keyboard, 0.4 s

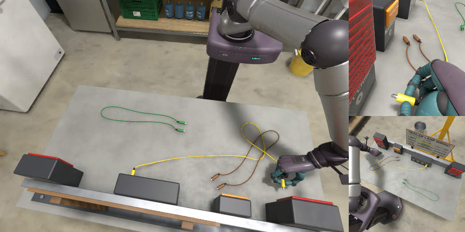R 367 733 118, -13 89 -44, -97 -1 25, 2, tips 17 34 106, 19 56 107, 6 45 63, -11 43 56, -22 42 51. Base. Camera 772, -3 87 49, 100 3 0

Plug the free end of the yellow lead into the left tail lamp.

> d6 f4 s10 q2 x2 thumb 0 -4 2 index -1 3 3 ring -1 1 -2
